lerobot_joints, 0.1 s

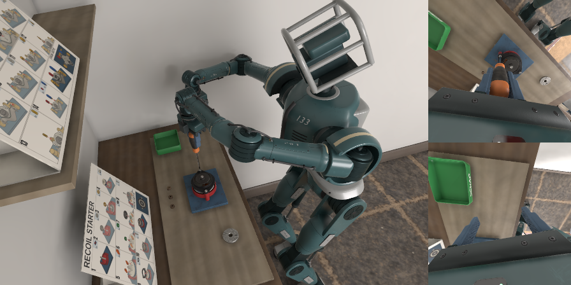R joints 53 74 -44 108 -97 102 -80, 404 -398 162, 1 -1 -100, -94 -33 0, 92. L joints 104 -15 -93 55 106 -92 -83, 454 -149 239, 0 -2 -100, -45 89 -1, 29. Torso joints 403. Base. Camera 523 754 1030, -12 -74 -67, -97 24 -10
{"right_j1.pos": 52.6, "right_j2.pos": 74.3, "right_j3.pos": -44.2, "right_j4.pos": 108.1, "right_j5.pos": -96.7, "right_j6.pos": 101.6, "right_j7.pos": -80.0, "right_grip.pos": 84, "left_j1.pos": 104.2, "left_j2.pos": -15.0, "left_j3.pos": -92.9, "left_j4.pos": 55.3, "left_j5.pos": 105.6, "left_j6.pos": -91.5, "left_j7.pos": -82.9, "left_grip.pos": 26, "t1.pos": 403.0, "forward.pos": 0.0, "left.pos": 0.0, "turn_left.pos": 0.0}

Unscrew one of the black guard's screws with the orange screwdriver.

{"right_j1.pos": 52.7, "right_j2.pos": 74.4, "right_j3.pos": -44.2, "right_j4.pos": 108.2, "right_j5.pos": -96.6, "right_j6.pos": 101.7, "right_j7.pos": -80.0, "right_grip.pos": 84, "left_j1.pos": 103.2, "left_j2.pos": -15.3, "left_j3.pos": -91.4, "left_j4.pos": 54.3, "left_j5.pos": 104.2, "left_j6.pos": -92.9, "left_j7.pos": -112.6, "left_grip.pos": 0, "t1.pos": 402.1, "forward.pos": 0.0, "left.pos": 0.0, "turn_left.pos": 0.0}
